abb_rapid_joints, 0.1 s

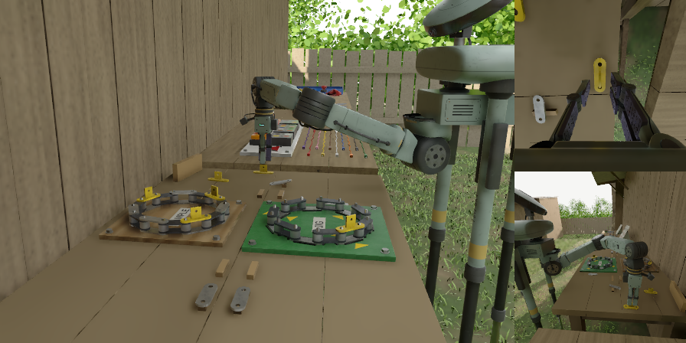R joints -16 112 87 89 68 93 -63, 686 -275 57, 0 0 -100, -19 -98 0, 34. Torso joints 575. Base. Camera 705 1310 412, 0 -97 -25, -100 0 0
MoveAbsJ [-16.4,111.8,86.8,89.2,68.4,93.3,-62.9], vmax, fine, tool0;
g_MoveTo 34.0;
Set_torso [575.3];
Set_base [0.0,0.0,0.0];

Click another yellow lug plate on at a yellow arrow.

MoveAbsJ [-16.5,111.3,87.2,89.6,68.9,92.7,-63.0], vmax, fine, tool0;
g_MoveTo 18.0;
Set_base [-0.1,0.2,0.0];
